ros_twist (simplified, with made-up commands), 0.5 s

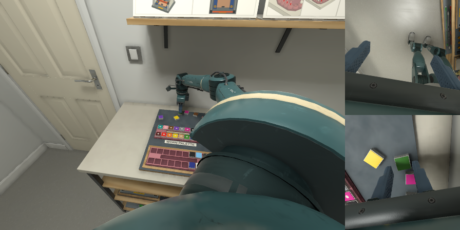R 454 -622 56, 1 1 -100, 51 -86 0, 35. L 347 350 357, 0 0 -100, 0 -100 0, 110. Base. Head -52 41. Camera 82 -66 589, 47 -59 -66, -78 -62 0

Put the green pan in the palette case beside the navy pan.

right_twist: {linear: {x: 0.000, y: -0.002, z: -0.043}, angular: {x: 0.00, y: 0.00, z: 0.00}}
right_gripper: {position: 0.035}
left_twist: {linear: {x: 0.000, y: 0.000, z: 0.000}, angular: {x: 0.00, y: 0.00, z: 0.00}}
left_gripper: {position: 0.110}
cmd_vel: {linear: {x: 0.000, y: 0.000}, angular: {z: 0.000}}
head: {pan: 0.00, tilt: 0.00}
